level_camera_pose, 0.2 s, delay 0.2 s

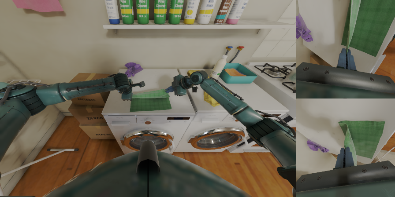R 126 412 485, -54 74 41, -2 48 -88, 2. L -110 422 460, 1 83 55, -1 55 -83, 2. Base. Head 0 45. Camera 1358, 0 71 71, 100 0 0
R532603371446574541498548412002 L472605365501583555499555417002 B500500500 E500500

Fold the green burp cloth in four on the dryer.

R532610365450573547499553416000 L472612359501578563500563422000
